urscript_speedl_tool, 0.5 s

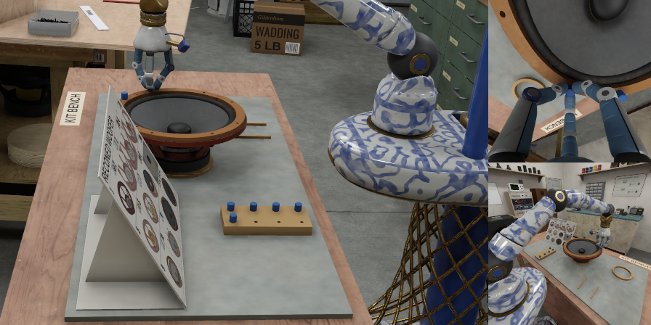R -175 640 1731, 0 100 0, -88 0 -47, 8, tips 0 -11 146, 11 6 146, -10 7 145. Base. Camera 796, 3 43 90, 100 -7 0

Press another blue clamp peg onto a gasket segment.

speedl(in_tool([0.003, -0.001, -0.031, 0.00, 0.00, 0.00]), a=5)
rq_move(228)
set_thumb([0.000, -0.047, 0.024])
set_index([0.054, 0.035, 0.035])
set_middle([-0.053, 0.032, 0.036])
set_base([0.000, 0.000, 0.000])
